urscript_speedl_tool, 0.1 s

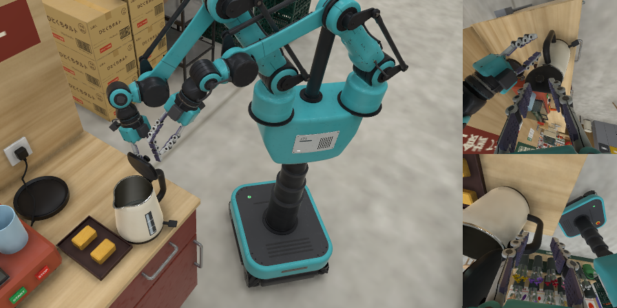R -208 949 817, 30 94 -18, 55 -1 84, 49. L -165 804 769, -52 84 -17, 77 37 -51, 38. Camera 1987, 4 74 67, 100 -6 0

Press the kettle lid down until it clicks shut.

speedl(in_tool([-0.010, -0.001, 0.171, 0.00, 0.00, 0.00]), a=5) # right
rq_move(147) # right
speedl(in_tool([0.000, -0.005, 0.079, 0.00, 0.00, 0.00]), a=5) # left
rq_move(171) # left
